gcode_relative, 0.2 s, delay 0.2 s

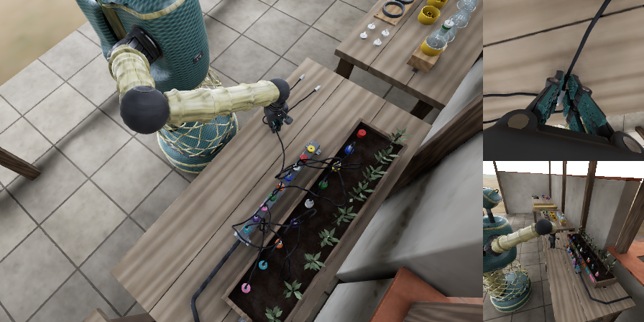R 624 -44 36, 0 0 -100, -54 -84 0, 11. Camera 931 -605 1100, -28 30 -91, 81 59 -5

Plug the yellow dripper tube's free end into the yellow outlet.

G91 G1 X9.4 Y-0.5 Z26.2 A-4.6 B-2.5 C-10.4 S0.1
